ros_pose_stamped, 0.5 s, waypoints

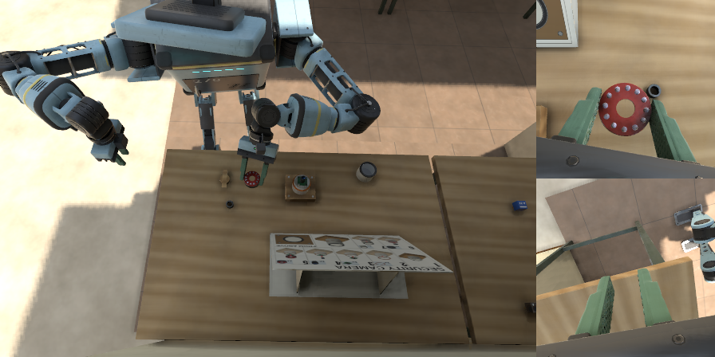R 405 -311 160, 0 1 -100, -98 18 0, 27. L 501 70 127, 59 -25 -76, -39 -92 0, 50. Base. Camera 901 51 1016, -40 7 -91, 12 99 2
right_pose: {position: {x: 0.4047, y: -0.3113, z: 0.1605}, orientation: {x: -0.639, y: 0.769, z: 0.003, w: 0.003}}
right_gripper: {position: 0.0266}
left_pose: {position: {x: 0.5012, y: 0.0704, z: 0.1273}, orientation: {x: 0.920, y: -0.187, z: 0.337, w: 0.070}}
left_gripper: {position: 0.0503}
base: {forward: 0.0000, left: 0.0000, turn_left: 0.000}

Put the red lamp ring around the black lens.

right_pose: {position: {x: 0.4046, y: -0.3113, z: 0.1602}, orientation: {x: -0.639, y: 0.769, z: 0.003, w: 0.002}}
left_pose: {position: {x: 0.5082, y: 0.2070, z: 0.1543}, orientation: {x: 0.930, y: -0.126, z: 0.342, w: 0.044}}
left_gripper: {position: 0.0460}
base: {forward: 0.0002, left: 0.0000, turn_left: 0.000}
